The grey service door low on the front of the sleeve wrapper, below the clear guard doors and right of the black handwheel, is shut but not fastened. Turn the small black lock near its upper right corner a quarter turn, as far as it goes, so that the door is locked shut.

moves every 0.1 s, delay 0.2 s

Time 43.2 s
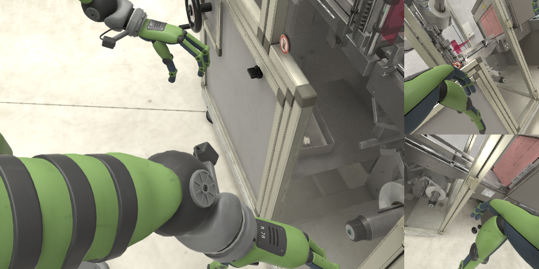C552 R520634295500600500599500490118t515472641i523610644m506610644e427527249 L490659423546588488413548514064t515507644i523428644m506428644e408533430

L517519514501493474500t500489501
L517519513501492474500t500489501
L517519512501492474500t500489501
L517519512501491474500t500497500i500503499m500502499
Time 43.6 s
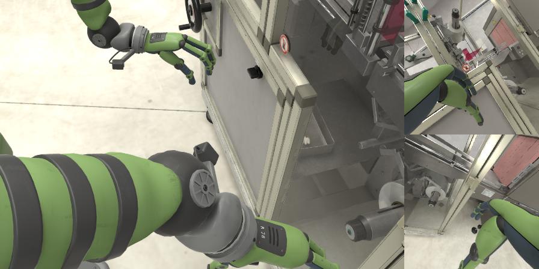C552 R520634295500600500599500490118t515472641i523610644m506610644e427527249 L497664429570571491429570509044t515493646i523434644m506434644e415550442

L517519512501490475500t500489501i499509497m500505498
L517519511502489475500t500498500i500499500m500499500
L517519511502488475500t500493501i500501500m500501500
L519519511502487476500t500502499i501494501m500497501e509576512
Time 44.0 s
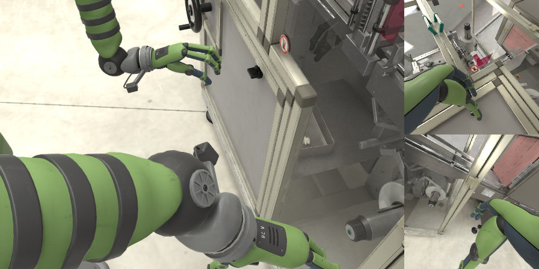C552 R520634295500600500599500490118t515472641i523610644m506610644e427527249 L504669433587550500450587504029t515483647i523440642m506438642e421571451

L521518511501487476500i500497501e501580511
L524517511501487477500e496580508
L526516511501487478500e493581504
L526514511501488481500e493575499
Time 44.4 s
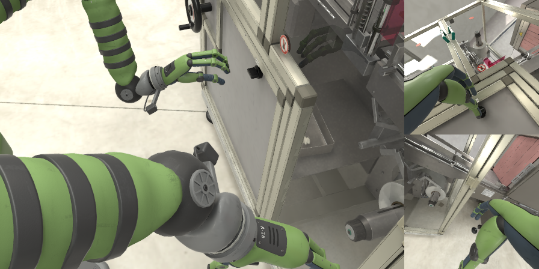C552 R520634295500600500599500490118t515472641i523610644m506610644e427527249 L511674437596526512474597501033t515483647i523435644m506435643e424594456

L525512510501489484500e492566496
L522509509501491488500e494553494
L519506507501494492500e496539494
L516502506e498527495
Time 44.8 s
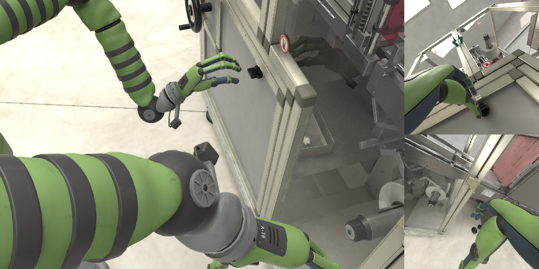C552 R520634295500600500599500490118t515472641i523610644m506610644e427527249 L520678442597505525494600500033t515482647i523434644m506435643e422618456

L512500504500498498500e497518497
L509499503500499499500e498511498
L506499502e498506499
L504499501
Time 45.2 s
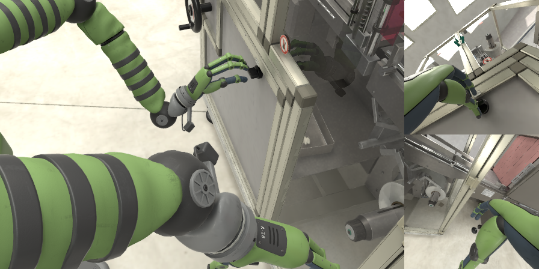C552 R520634295500600500599500490118t515472641i523610644m506610644e427527249 L525679444596500529500600500033t515482647i523434644m506435643e421629455

hold
hold
hold
hold
